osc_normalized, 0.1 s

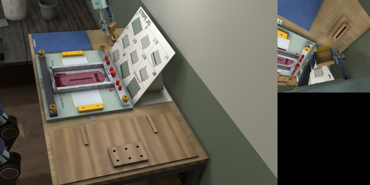R 672 245 118, 26 -25 -93, 67 74 -1, 59. Base. Camera 251 -1200 943, 31 71 -63, 94 -31 12

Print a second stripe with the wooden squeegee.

[0.061, 0.127, -0.008, -0.022, -0.038, 0.268, 0.29, 0.000, 0.000, 0.000]
